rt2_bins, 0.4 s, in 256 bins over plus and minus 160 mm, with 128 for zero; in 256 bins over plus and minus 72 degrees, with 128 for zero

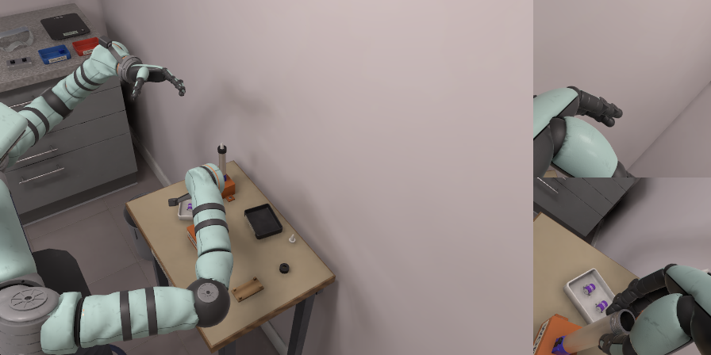R 514 7 982, 0 -1 -100, 34 94 -1, 15, tips 12 26 104, 21 53 105, 5 54 105. L 470 74 1316, -31 -95 -4, -95 31 -3, 81, tips 13 10 103, 18 -89 104, 3 -89 105. Base. Camera 173 -765 1905, 42 58 -70, 84 -55 5

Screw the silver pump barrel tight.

0 128 128 128 127 128 53 254 128 128 128 128 128 128 128 128 128 128 128 128 128 128 128 0 128 128 128 128 128 128 128 128 128 128 128 128
